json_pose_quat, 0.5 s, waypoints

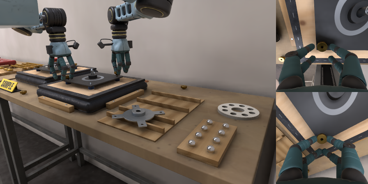R 441 -108 92, 0 0 -100, 50 86 0, 19, tips 19 -18 130, 19 17 130, -19 6 127, -19 -6 127. L 262 48 89, 0 0 -100, 0 -100 0, 36, tips 18 26 131, 19 -26 131, -19 -26 131, -19 26 131. Base. Camera -182 -669 255, 76 58 -30, 60 -80 -3
{"right": {"position": [0.441, -0.108, 0.092], "rotation": [0.002, 0.260, 0.965, -0.001], "gripper": 0.019, "thumb": [0.019, -0.018, 0.130], "index": [0.019, 0.017, 0.130], "middle": [-0.019, 0.006, 0.127], "ring": [-0.019, -0.006, 0.127]}, "left": {"position": [0.262, 0.048, 0.089], "rotation": [0.001, -1.000, 0.000, -0.002], "gripper": 0.036, "thumb": [0.018, 0.026, 0.131], "index": [0.019, -0.026, 0.131], "middle": [-0.019, -0.026, 0.131], "ring": [-0.019, 0.026, 0.131]}, "base": [0.000, 0.000, 0.000]}

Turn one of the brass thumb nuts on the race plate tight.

{"right": {"position": [0.441, -0.108, 0.094], "rotation": [0.002, 0.260, 0.965, 0.003], "gripper": 0.004, "thumb": [0.019, -0.009, 0.127], "index": [0.019, 0.001, 0.125], "middle": [-0.019, 0.003, 0.125], "ring": [-0.019, -0.003, 0.125]}, "left": {"rotation": [0.000, -1.000, 0.000, 0.001], "index": [0.019, -0.027, 0.131], "ring": [-0.019, 0.025, 0.131]}, "base": [0.000, -0.001, 0.000]}
